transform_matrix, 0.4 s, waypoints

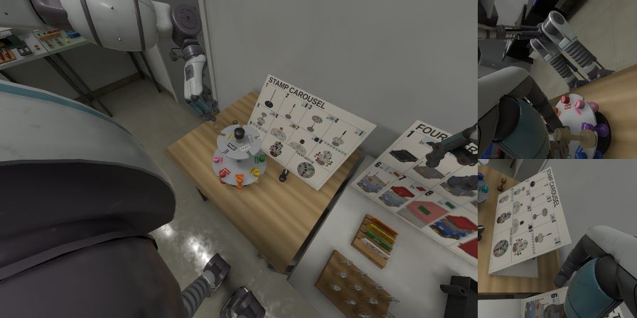R 621 -163 314, 10 -5 -99, 50 87 0, 16, tips 21 33 153, 23 83 154, 9 55 93. L 445 422 233, 27 -41 -87, 84 54 1, 6, tips 21 -40 152, 24 -77 154, 9 -56 78. Base. Head 44 57. Camera 186 48 620, 39 38 -84, 69 -72 0
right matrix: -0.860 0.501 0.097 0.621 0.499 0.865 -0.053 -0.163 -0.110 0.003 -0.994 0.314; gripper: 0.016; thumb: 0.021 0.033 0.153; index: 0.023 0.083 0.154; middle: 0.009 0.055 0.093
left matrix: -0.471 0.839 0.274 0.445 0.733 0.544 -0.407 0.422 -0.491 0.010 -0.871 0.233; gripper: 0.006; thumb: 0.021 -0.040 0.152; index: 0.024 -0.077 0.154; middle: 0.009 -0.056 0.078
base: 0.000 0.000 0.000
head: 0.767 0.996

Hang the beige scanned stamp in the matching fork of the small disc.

right matrix: -0.859 0.501 0.101 0.621 0.499 0.865 -0.051 -0.162 -0.113 0.006 -0.994 0.315; middle: 0.009 0.055 0.092
left matrix: -0.443 0.861 0.251 0.397 0.748 0.509 -0.425 0.373 -0.494 0.000 -0.869 0.253; gripper: 0.000; thumb: 0.025 -0.064 0.144; index: 0.028 -0.054 0.146; middle: 0.009 -0.054 0.080
head: 0.765 0.994
